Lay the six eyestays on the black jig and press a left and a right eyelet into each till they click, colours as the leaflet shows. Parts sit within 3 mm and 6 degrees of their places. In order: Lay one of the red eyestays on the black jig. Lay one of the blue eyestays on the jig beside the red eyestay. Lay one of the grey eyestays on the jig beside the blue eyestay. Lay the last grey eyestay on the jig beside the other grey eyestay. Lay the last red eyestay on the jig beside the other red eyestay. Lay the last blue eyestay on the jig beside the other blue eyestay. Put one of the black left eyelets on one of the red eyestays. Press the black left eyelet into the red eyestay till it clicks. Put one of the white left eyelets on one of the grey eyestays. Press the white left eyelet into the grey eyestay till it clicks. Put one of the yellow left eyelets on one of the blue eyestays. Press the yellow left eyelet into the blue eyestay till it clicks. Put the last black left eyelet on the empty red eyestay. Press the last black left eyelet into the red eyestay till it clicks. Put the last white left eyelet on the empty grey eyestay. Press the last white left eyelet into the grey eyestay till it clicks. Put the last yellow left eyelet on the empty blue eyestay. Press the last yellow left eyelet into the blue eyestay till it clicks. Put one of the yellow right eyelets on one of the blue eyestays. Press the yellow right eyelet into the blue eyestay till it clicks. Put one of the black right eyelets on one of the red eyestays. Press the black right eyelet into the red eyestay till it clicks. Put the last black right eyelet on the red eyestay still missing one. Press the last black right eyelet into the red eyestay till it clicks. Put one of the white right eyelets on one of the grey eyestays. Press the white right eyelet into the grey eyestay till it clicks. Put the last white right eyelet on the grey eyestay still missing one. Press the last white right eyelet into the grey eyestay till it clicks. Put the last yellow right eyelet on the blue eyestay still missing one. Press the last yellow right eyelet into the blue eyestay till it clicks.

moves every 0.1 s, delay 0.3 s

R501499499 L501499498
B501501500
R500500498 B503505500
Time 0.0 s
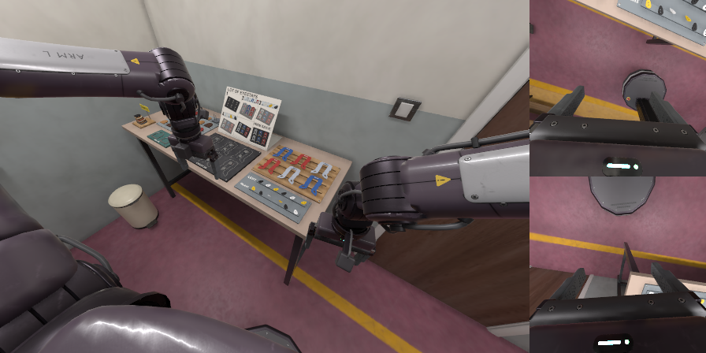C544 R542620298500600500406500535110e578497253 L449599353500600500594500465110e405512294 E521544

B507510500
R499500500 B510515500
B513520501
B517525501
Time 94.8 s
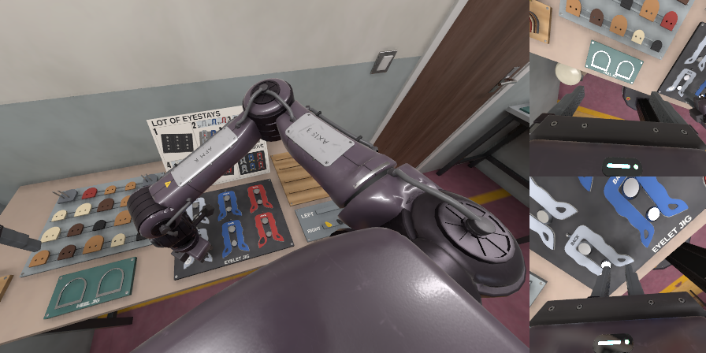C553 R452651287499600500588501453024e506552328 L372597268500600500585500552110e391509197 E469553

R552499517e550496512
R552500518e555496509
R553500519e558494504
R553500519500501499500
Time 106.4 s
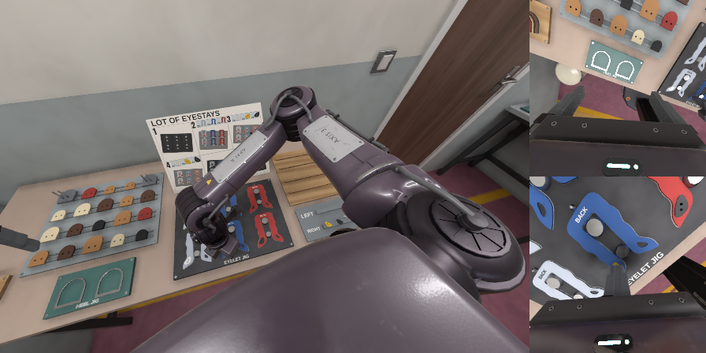C553 R467660290500600500588500453000e517559334 L372596268500600500585500552110e391509196 E469553

R502502499
R503493500500500500524
R509482502
R519475505
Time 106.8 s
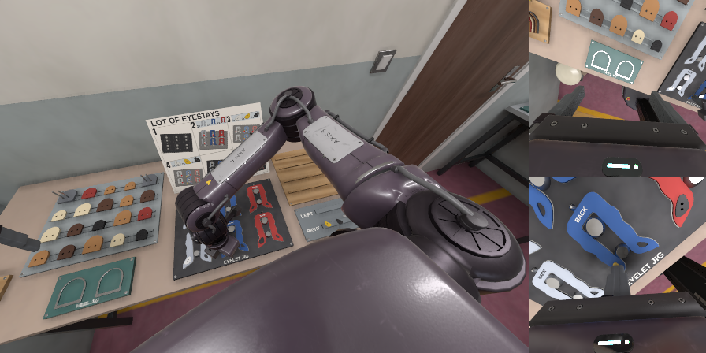C553 R467660290500600500589500453000e517559334 L371597268500600500585500552110e390509197 E469553

R533480511e533483511 Le500499504
R544488516e544485511
R549494518499501500500
R549498518
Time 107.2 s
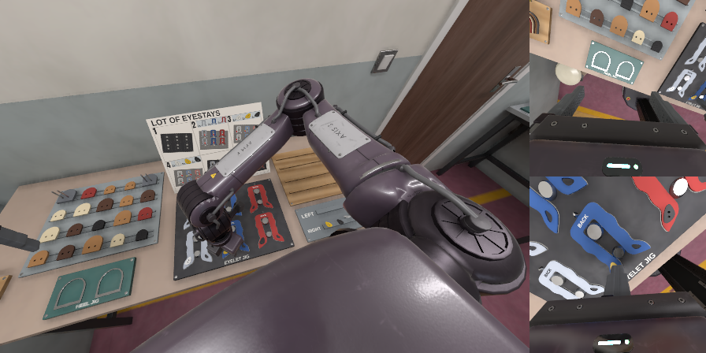C553 R472653291500600500589500453000e522555335 L372597268500600500585500552110e391509196 E469553

R550500519
R550500518
R550500518e564496487
R550500518
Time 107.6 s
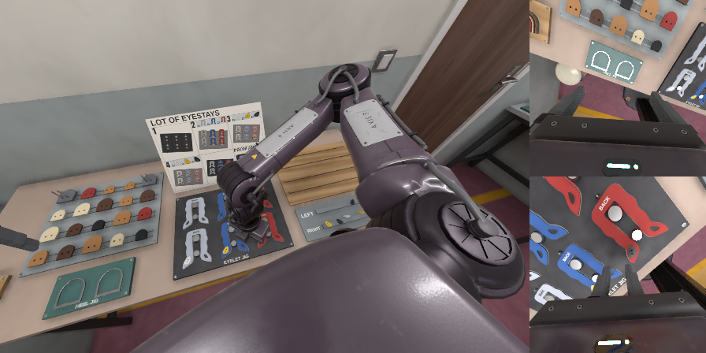C553 R491650299500600500588500453024e545551339 L372596268500600500585500552110e391509196 E469553

R549500518
R549500518
R549499518
R550500517
